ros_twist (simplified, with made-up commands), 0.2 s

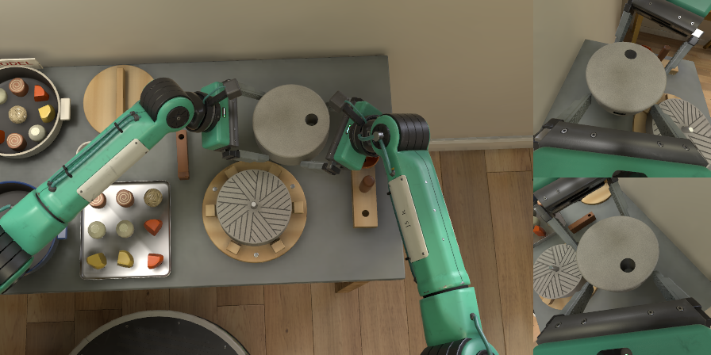R 645 -251 100, 12 57 -81, 98 -19 1, 110. L 641 -138 94, 18 -70 -69, -97 -25 0, 110. Base. Camera 278 -224 1348, 21 4 -98, 20 -98 0

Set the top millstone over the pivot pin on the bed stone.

right_twist: {linear: {x: -0.198, y: 0.049, z: 0.046}, angular: {x: 0.00, y: 0.00, z: -0.07}}
right_gripper: {position: 0.110}
left_twist: {linear: {x: -0.191, y: 0.047, z: 0.041}, angular: {x: 0.00, y: 0.02, z: -0.07}}
left_gripper: {position: 0.110}
cmd_vel: {linear: {x: 0.000, y: 0.000}, angular: {z: 0.00}}
